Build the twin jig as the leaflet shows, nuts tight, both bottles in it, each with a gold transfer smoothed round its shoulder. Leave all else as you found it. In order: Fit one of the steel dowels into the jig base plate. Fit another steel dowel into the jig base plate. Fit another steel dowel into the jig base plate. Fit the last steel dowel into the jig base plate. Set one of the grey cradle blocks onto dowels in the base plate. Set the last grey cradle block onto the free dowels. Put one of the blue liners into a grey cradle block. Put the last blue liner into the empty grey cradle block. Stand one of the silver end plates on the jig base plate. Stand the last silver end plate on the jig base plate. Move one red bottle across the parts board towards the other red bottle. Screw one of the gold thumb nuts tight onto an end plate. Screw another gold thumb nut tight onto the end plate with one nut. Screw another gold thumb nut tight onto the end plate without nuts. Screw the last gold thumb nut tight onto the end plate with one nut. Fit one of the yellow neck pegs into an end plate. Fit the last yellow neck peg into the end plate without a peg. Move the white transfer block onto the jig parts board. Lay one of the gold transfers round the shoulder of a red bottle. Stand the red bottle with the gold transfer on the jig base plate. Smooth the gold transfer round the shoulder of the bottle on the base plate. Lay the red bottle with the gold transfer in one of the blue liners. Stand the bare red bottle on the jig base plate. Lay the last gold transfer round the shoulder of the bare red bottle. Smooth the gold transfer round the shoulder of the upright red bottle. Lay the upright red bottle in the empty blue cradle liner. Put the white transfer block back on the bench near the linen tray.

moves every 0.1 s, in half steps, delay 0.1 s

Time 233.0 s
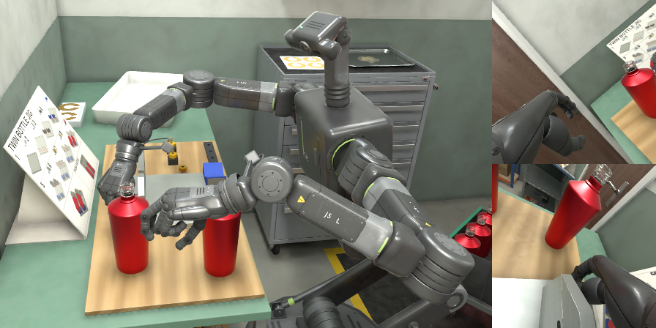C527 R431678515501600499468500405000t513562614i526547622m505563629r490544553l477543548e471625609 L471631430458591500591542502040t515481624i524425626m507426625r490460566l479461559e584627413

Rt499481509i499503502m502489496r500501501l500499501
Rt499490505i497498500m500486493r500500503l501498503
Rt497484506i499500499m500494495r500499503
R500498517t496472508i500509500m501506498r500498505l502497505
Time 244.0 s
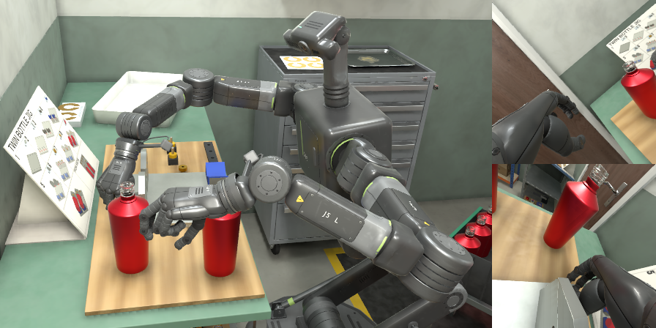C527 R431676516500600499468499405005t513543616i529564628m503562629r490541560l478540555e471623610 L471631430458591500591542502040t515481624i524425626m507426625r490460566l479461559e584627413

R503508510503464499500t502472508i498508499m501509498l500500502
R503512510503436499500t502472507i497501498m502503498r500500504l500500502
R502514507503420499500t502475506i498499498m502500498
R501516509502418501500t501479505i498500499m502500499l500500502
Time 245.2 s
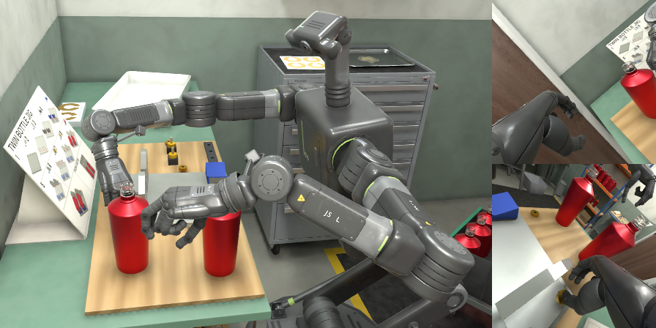C527 R432675516500600500554500416025t522530623i524570625m506570625r490540566l479539559e473630583 L472631430458591500591542502040t515481624i524425626m507426625r490460566l479461559e584627413

Rt493492501m500495500
Rt493493501i500496500
Ri500496500m500495500
Ri500496500m500495500
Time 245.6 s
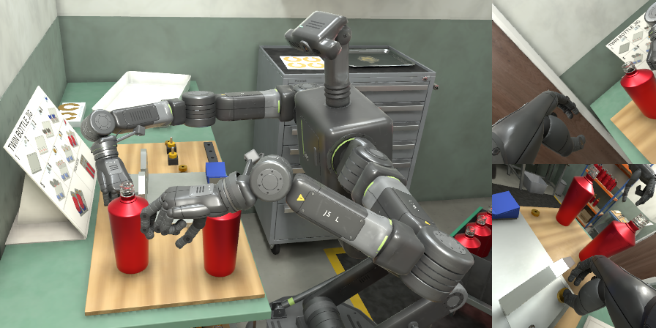C527 R432675517500600501554501416016t522534622i524565625m506565625r490540566l479539559e473630584 L471631430458591500591542502040t515481624i524425626m507426625r490460566l479461559e584627413

Ri500496500m500495500
Ri500496500m500495500
Ri500496500m500495500
Ri500496500m500495500
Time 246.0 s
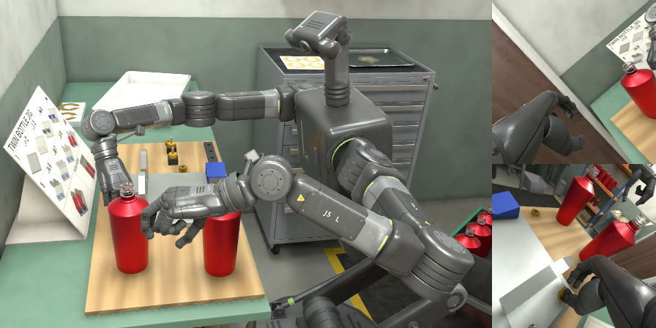C527 R432675517500600501554501416010t522534622i524560625m506558625r490540566l479539559e473630584 L472631430458591500591542502040t515481624i524425626m507426625r490460566l479461559e584627413

Rt493490503i500496500m500495500
Ri500495500m500495500
Ri500495500m500495500
Ri500495500
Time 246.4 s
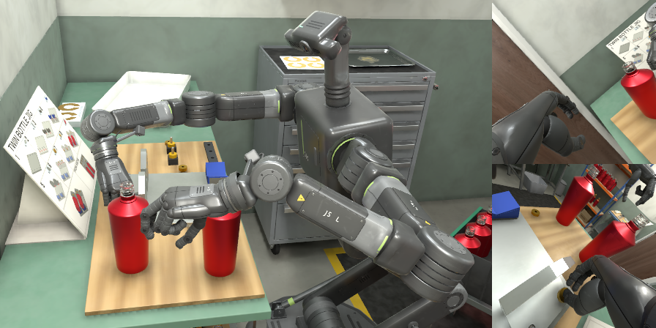C527 R432675516500600501554501416004t522534622i524554625m506552625r490540566l479539559e473630583 L472631430458591500591542502040t515481624i524425626m507426625r490460566l479461559e584627413

Rt494499501i499497499m500497498r500500499
Rr500500498l500500499
Rl500500498
R497518501r500500498
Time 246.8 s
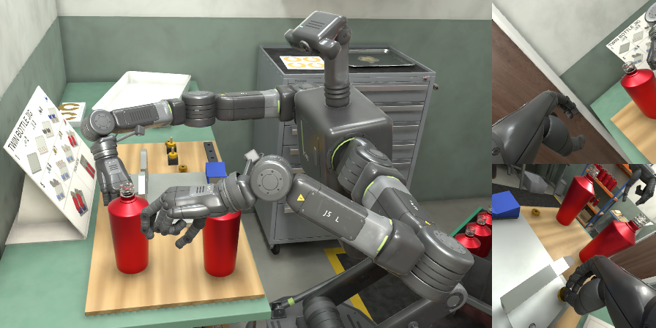C527 R431675517500600501554501416000t522536621i523552625m506549623r490540564l479539558e473630584 L471631430458591500591542502040t515481624i524425626m507426625r490460566l479461559e584627413

hold
hold
R497518501497528501500e487508553
R497518501497556501500e480508595
R499518504498572499500e487504601
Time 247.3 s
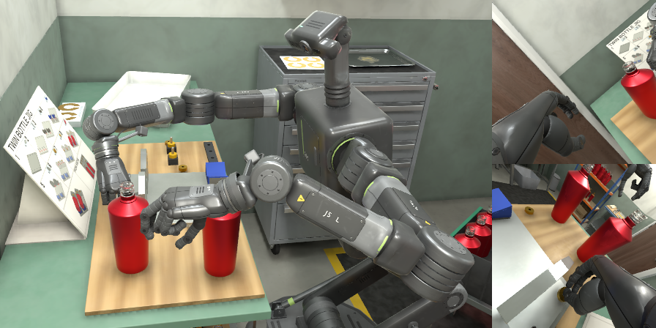C527 R431675517499600501537501407000t522536622i523551625m506549623r490540564l479539558e472630593 L471631430458591500591542502040t515481624i524425626m507426625r490460566l479461559e584627413

R499518502498578499500e494496587
R500518500498582499500e501480575
R502518501498582499500t496498501
R504518501498562499500
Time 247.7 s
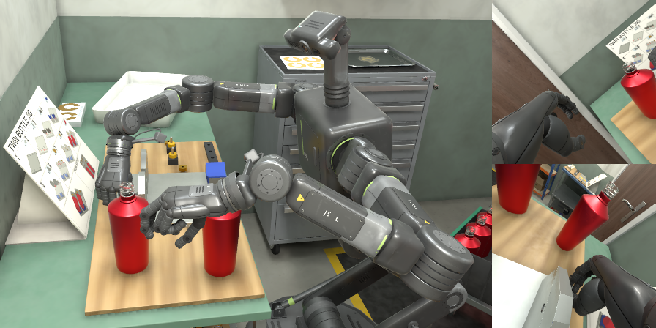C527 R430675517500600501480501402002t517534622i523551625m506549624r490540564l479539558e471624608 L471631430458591500591542502040t515481624i524425626m507426625r490460566l479461559e584627413

R506518502498530499500
hold
hold
hold
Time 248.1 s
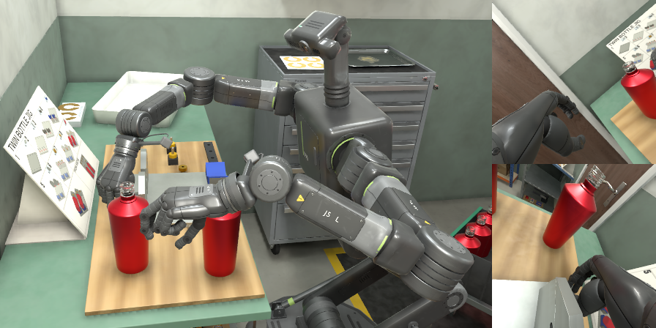C527 R431675517500600500467500406002t514534622i523551624m506550624r490540564l479539558e471622610 L471631430458591500591542502040t515481624i524425626m507426625r490460566l479461559e584627413

Rt501498501i500502500m500502500
R503516503t501495502i501509501m500509501r500500501l500500501
R503518503t501491502i501516501m500517501r500500502l500500502
Rt501490502i501515500m500517501
Rt501489503i500509500
Rt501488503i500504500r500500501
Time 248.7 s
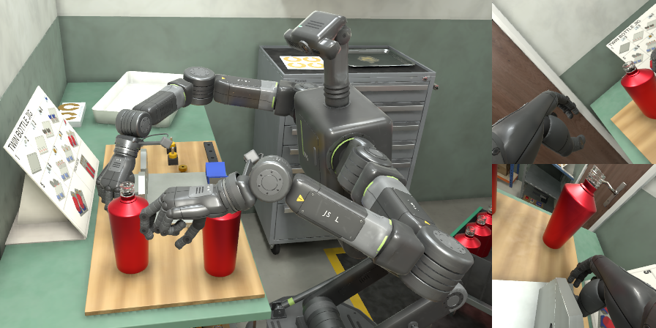C527 R431675516500600500467500406020t514533622i524567625m506567625r490540566l478539559e471622609 L471631430458591500591542502040t515481624i524425626m507426625r490460566l479461559e584627413

Rt502486503
Rt502485503
R504520506500496500500t502484503
R504520506500480500500t503482503
R504520508501464498500t503482503
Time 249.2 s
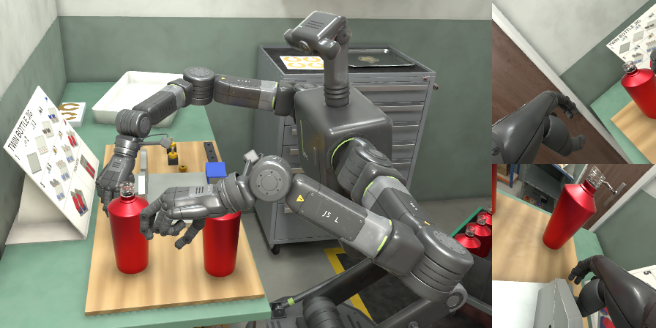C527 R431675516500600499470499405024t514531622i524569625m506570625r490540566l478539559e471623609 L471631430458591500591542502040t515481624i524425626m507426625r490460566l479461559e584627413

R504520508503454499500t502480503
R505520508502450501500t501479503
R503520510500450500500t500479503
R503520514500454500500t500479503
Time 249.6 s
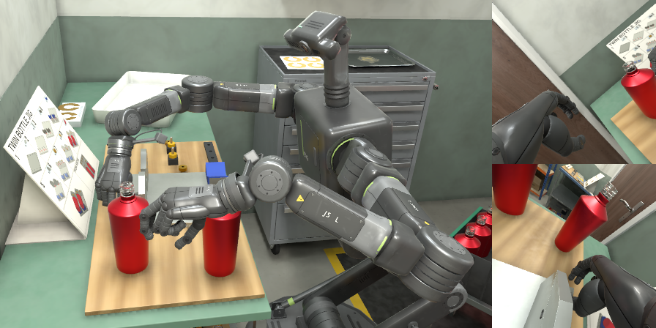C527 R431675515500600500502500400026t517529623i524569625m506570625r490540566l478539559e471629603 L471631430458591500591542502040t515481624i524425626m507426625r490460566l479461559e584627413

R513522528502472501500t498479503e501512504
R517522540e500504536
R484522532t500475503e500508506
R441522515t504471503e502512448
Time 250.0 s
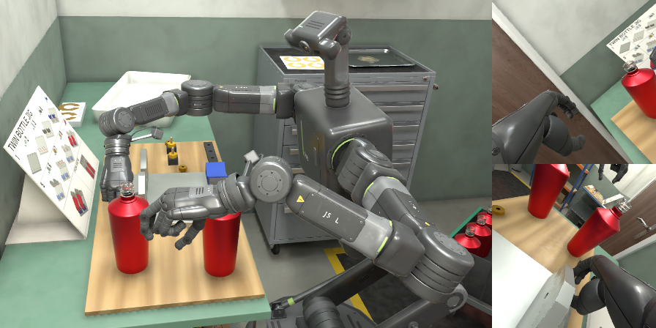C527 R433675518499600499519500402022t512533623i524569625m506570625r490540566l478539559e471629604 L471631430458591500591542502040t515481624i524425626m507426625r490460566l479461559e584627413

R440522489t503471502e504512418
R478504456t500503499e507502422
R520496456t499515499e503498469
R557494484t499516499e496498535
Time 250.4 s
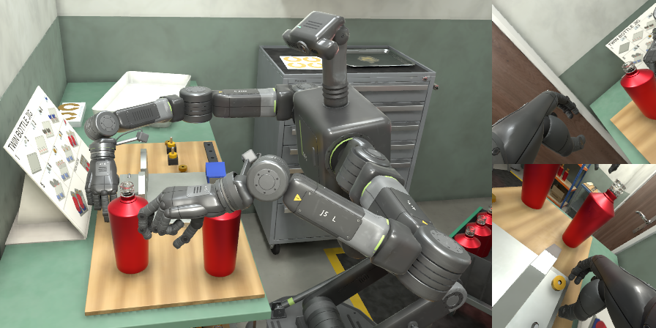C527 R424678514500600500518500402044t516511626i524569625m506570625r490540566l478539559e472630592 L470631430458591500591542502040t515481624i524425626m507426625r490460566l479461559e584627413

R574498514t499509499e492500574
R553498536t504506499e496500569
R527500548t517506501e498502552
R485496531499500497500t520512500e500504506
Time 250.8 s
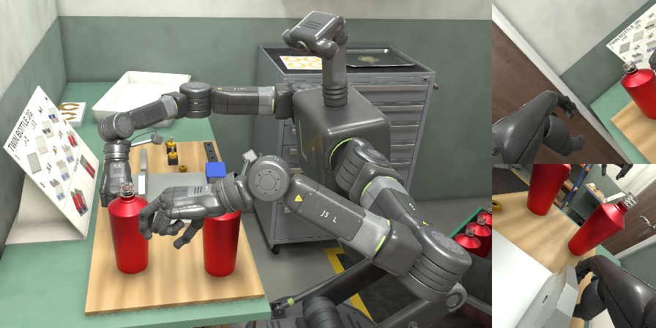C527 R434678518499600501519501402038t506517624i524569625m506570625r490540566l478539559e471630606 L470631431458591500591542502040t515481624i524425626m507426625r490460566l479461559e584627413

R438498505t508506499e501506445
R433502480t499500500e504504408
R465504462
R509498458
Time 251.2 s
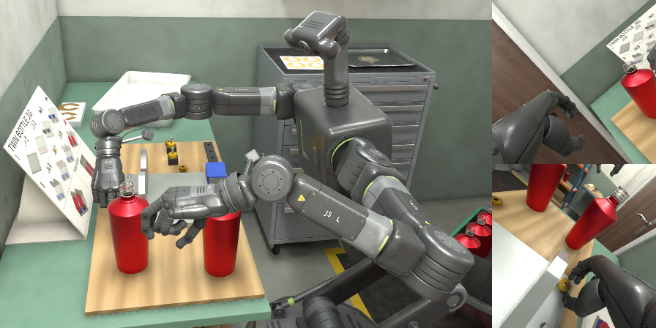C527 R424678517501600500519500402029t517526624i524569625m506570625r490540566l478539559e472631592 L471631430458591500591542502040t515481624i524425626m507426625r490460566l479461559e584627413

R549496482t498499500
R571496509
R558498534
R533500550t514496502e499496561
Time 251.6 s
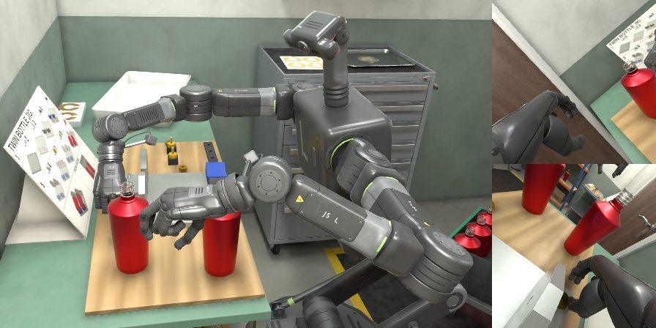C527 R432677514499600500519500402026t499529621i524569625m506570625r490540566l478539559e471630602 L471631430458591500591542502040t515481624i524425626m507426625r490460566l479461559e584627413

R494504547
R455510520t525494504
R431514492t518493502
R456504463t503498501
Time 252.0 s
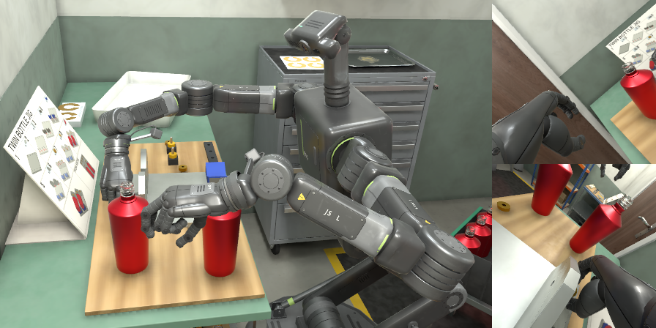C527 R428677520500600500519500402031t519524624i524570625m506570625r490540566l478539559e471631598 L472631430458591499591542502040t515481624i524425626m507426625r490460566l479461559e584627413

R500498453t495501500
R543494475t492502500
R569494504e493492566
R556496520500496500500
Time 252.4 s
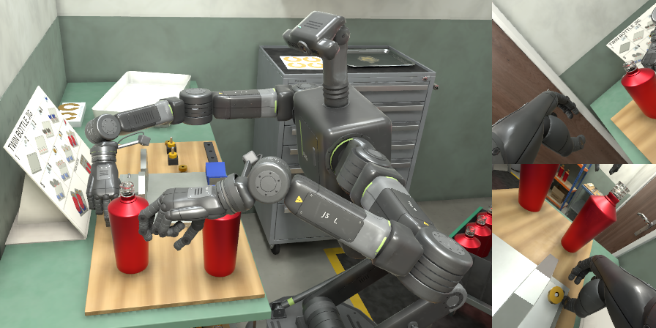C527 R429678513499600500519501402030t510524624i524569625m506570625r490540566l478539559e471630598 L471631430458591500591542502040t515481624i524425626m507426625r490460566l479461559e584627413

R517498523501486498500t510497501
R492498521501478498500t519496502
R493500514501474498500t521494503
R500500511501474498500t520491503
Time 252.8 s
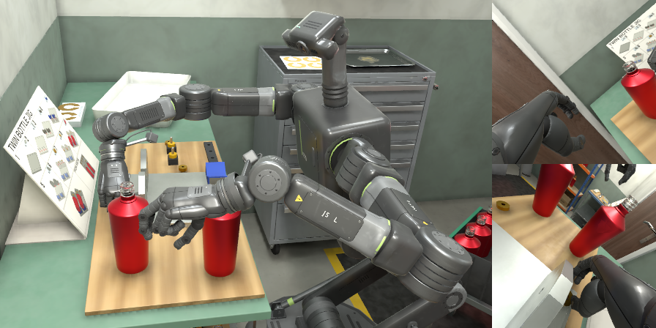C527 R431677516499600500531500405023t506532622i524569625m506570625r490540566l478539559e471631595 L471631430458591500591542502040t515481624i524425626m507426625r490460566l479461559e585627413

R505502510501474498500t520489502
R505502510501474498500t520489502
R505504510501476498500t521488502
R507504511503480499500t521488502
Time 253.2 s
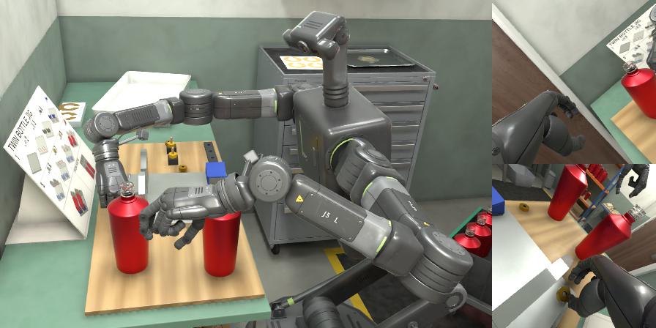C527 R430677515499600499548499413026t511529623i524569625m506570625r490540566l478539559e473631587 L471631430458591500591542502040t515481624i524425626m507426625r490460566l479461559e584627413

Rt520488501
Rt520488501
Rt515499499
Rt498504500
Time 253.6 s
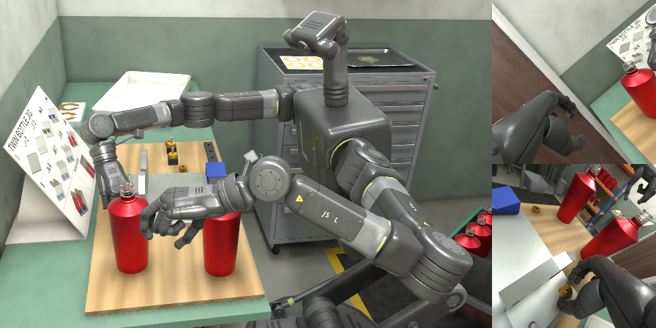C527 R431678517500600500554500416039t530515625i524569625m506570625r490540566l478539559e473631585 L471631431458591500591542502040t515481624i524425626m507426625r490460566l479461559e584627413

R500498500500500500500t489507500
Rt487507500
Rt488507500
R504496501t491506499i500499500m500499500
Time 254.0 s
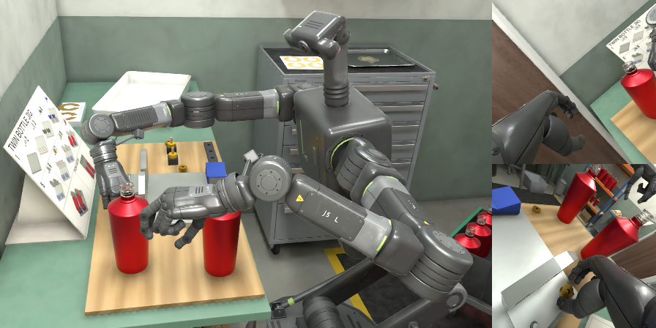C527 R431678517500600501554500416037t521518625i524569625m506570625r490540566l478539559e473631584 L471631430458591500591542502040t515481624i524425626m507426625r490460566l479461559e584627413

R504496508500506500500t496515497i499494499m500494498r500500498l501500498
R503496514500514500500t497505499i500501500m500501500r500500499l501500500
R503496516498514499500t498504500r500500501
R505496515498512499500t499502500r500500501l500500501
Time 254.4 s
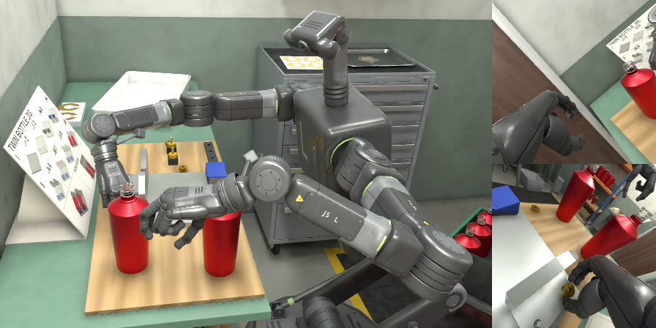C527 R431678519500600501549501413030t515523624i524568625m506568624r490540565l479539559e472632591 L471631430458591500591542502040t515481624i524425626m507426625r490460566l479461559e584627413

R502498511500508500500
R502498507500504500500t501500500
Rt501499500
hold
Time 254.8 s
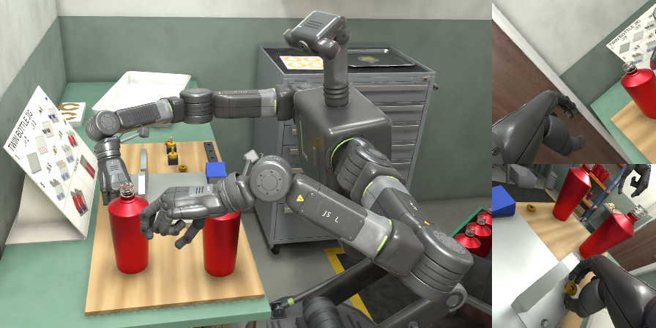C527 R431678520500600500545500411031t515524624i524570625m506570625r490540566l479539559e471632594 L471631430458591500591542502040t515481624i524425626m507426625r490460566l479461559e584627413

hold
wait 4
R501498504
hold
hold
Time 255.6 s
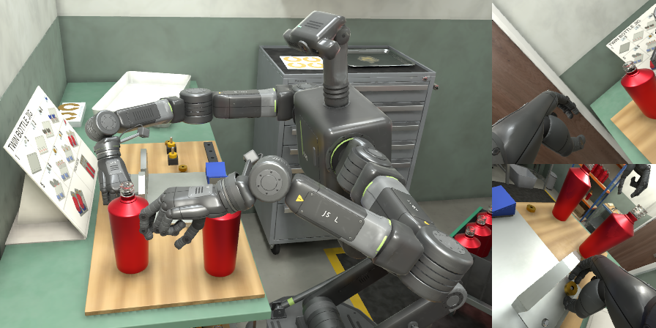C527 R431678521500600500545500411032t515524624i524570625m506570625r490540566l479539559e471632594 L471631430458591500591542502040t515481624i524425626m507426625r490460566l479461559e584627413

hold
Rt500505500i500496500m500496500
hold
Rt500505500i500496500m500495500
R503498503t500504500i500495500m500495500
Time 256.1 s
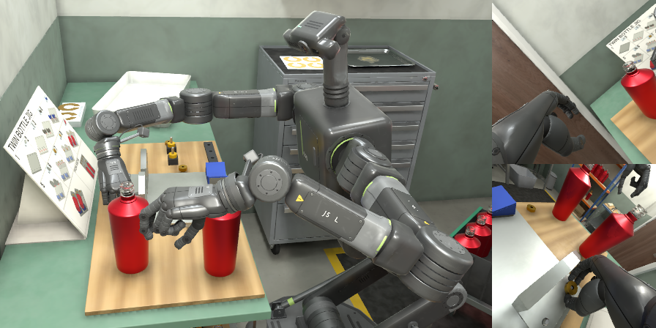C527 R431678521500600500545500411024t515528624i524567625m506567625r490540566l479539559e471632594 L471631430458591500591542502040t515481624i524425626m507426625r490460566l479461559e584627413

Rt500499500i499500500m501500500
Rt502520493i498491497m500491496r500500498l500500499
Rt505540481i497481493m499482491r500500497l500500497
Rt508551468i497473488m498474486r500500497l501500497
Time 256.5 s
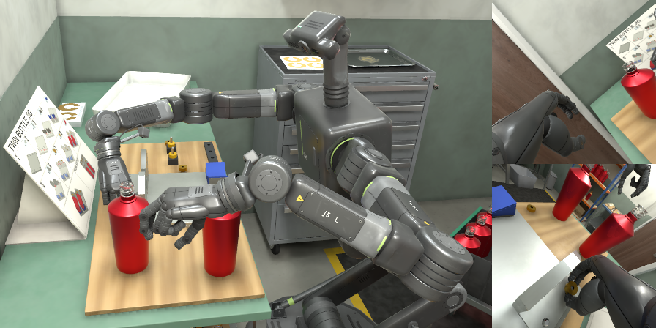C527 R431678521500600500545500411020t514531624i524565625m506565625r490540565l479539558e471632594 L471631430458591500591542502040t515481624i524425626m507426625r490460566l479461559e584627413

Rt508549469r500500497
Ri495473488m498473486r500500497l501501498
R504496501r500500497l501501498
Rt509548469i493476489r500500497l500500498
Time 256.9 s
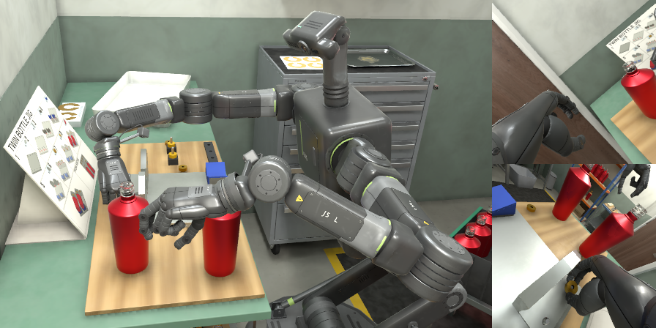C527 R431678521500600500545500410016t514532623i530560624m508566625r490540561l479540555e471632594 L471631430458591500591542502040t515481624i524425626m507426625r490460566l479461559e584627413

Ri490479490m497472485r500500497l500500498
R502496501499518502500e497492525
R500496500499548502500t511548469r500501498l500501498
R497496501499570502500i500472488m500473486
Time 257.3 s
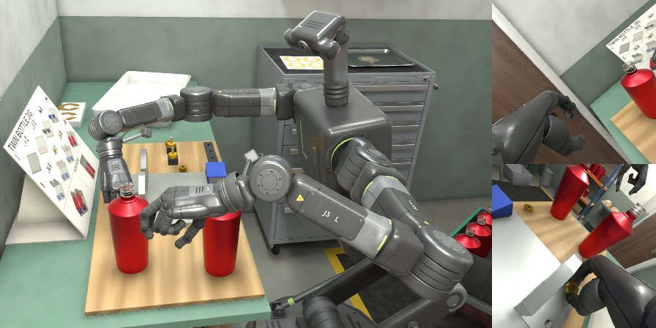C527 R431678521500600501531501405019t515531624i517566625m505564625r490540558l479540553e471631601 L471631430458591500591542502040t515481624i524425626m507426625r490460566l479461559e584627413

R499496502498576499500
R499496502498578499500m500475486r499501499l500501499e503464556
R504496501500578500500
R504496501499562502500
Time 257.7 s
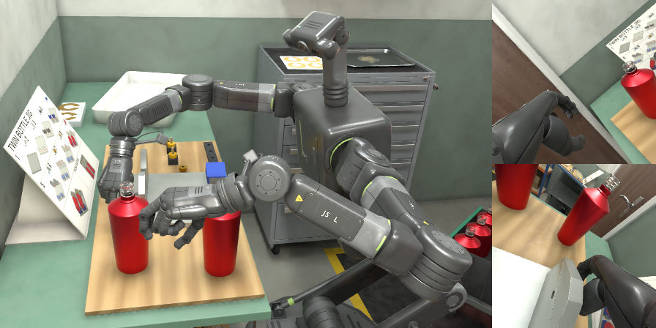C527 R431678521500600501477501403017t509532623i522565625m505563624r490541557l478541551e471625613 L471631430458591500591542502040t515481624i524425626m507426625r490460566l479461559e584627413

R502496501497532501500t515548469r500502499
hold
Rt520544471i498470486m499480488
Rt514529480i498471487m499482491
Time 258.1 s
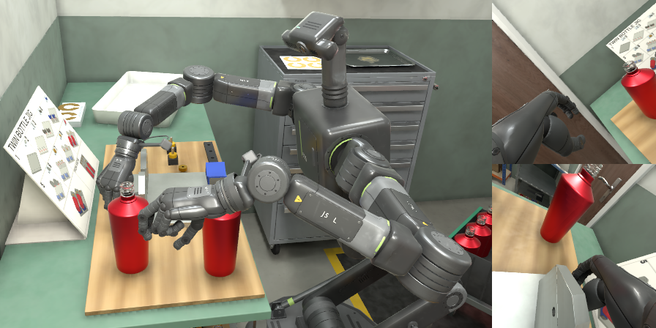C527 R429677520499600499463498407000t508552615i521561624m506556621r490543556l478541551e472622614 L470632430458591500591542502040t515481624i524425626m507426625r490460566l479461559e584627413

R513498505t512524485i499475489m498484492
R508498507501498498500t508503499i500491496m499496498r500498503l500499501
R500498513500500500500t505474508i501510501m499509501r500499505l501498506
Rt503464509i501516502m498514502r500498506l501498507
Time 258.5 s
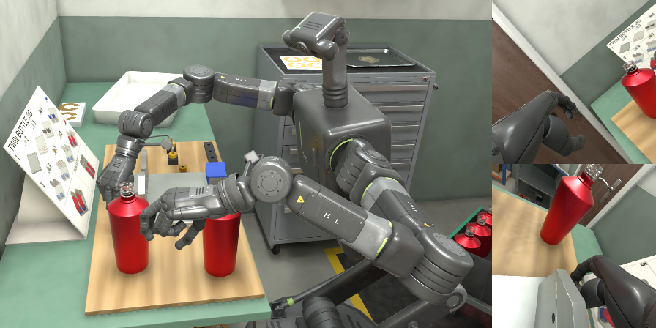C527 R429676520499600498463498407000t514552616i523561624m508561624r490541559l478540553e472622614 L472631430458591500591542502040t515481624i524425626m507426625r490460566l479461559e585627413

R497494508t501465508i501516501
R499486504t500469505i500508500m499508501r500500502l500500504
R499476502t501476503i500502500r500500502l500500502
R500464500t500496500r500500502e502480494
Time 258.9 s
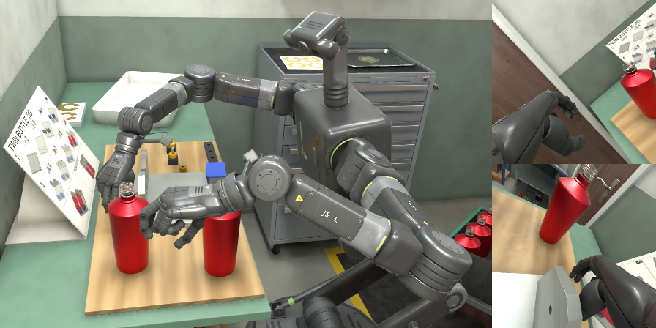C527 R428673521499600498462498407046t516514625i524575625m507574625r490541563l479539559e472621614 L471631430458591500591542502040t515481624i524425626m507426625r490460566l479461559e584627413

R501472503t499505500r500500502
Rr500500502
R501496503t500504500
hold
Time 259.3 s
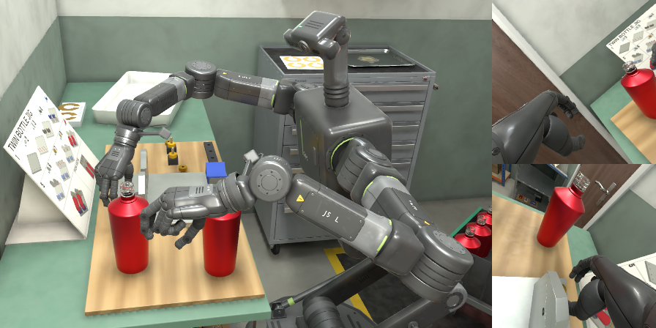C527 R428670521499600499463498407041t515518625i524575625m507574625r490541566l479539560e472618614 L471631430458591500591542502040t515481624i524425626m507426625r490460566l479461559e584627413

hold
R502474501
R504446501
R503416503500502500500
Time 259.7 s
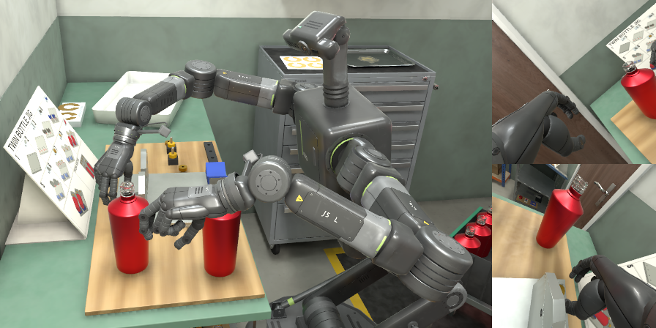C527 R428665521499600499463498407041t515519624i524575625m507574625r490541566l479539560e472616614 L471631430458591500591542502040t515481624i524425626m507426625r490460566l479461559e584627413

R508402503500506500500e509448493
R534406495500508500500e513442498
R565428490500510500500e516444508
R592462487501512498500e515450512
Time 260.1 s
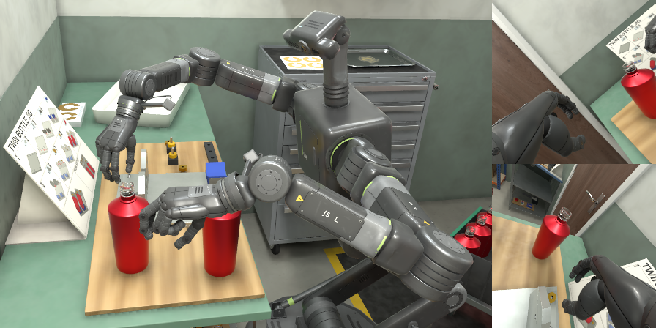C527 R435647519499600499458498409041t515519624i524575625m507574625r490541566l479539560e475605615 L471631430458591500591542502040t515481624i524425626m507426625r490460566l479461559e584627413

R604486484501512498500e519454513
R611498483500512500500e518456504
R611506483500512500500e517460495
R608522484501512498500e514464484
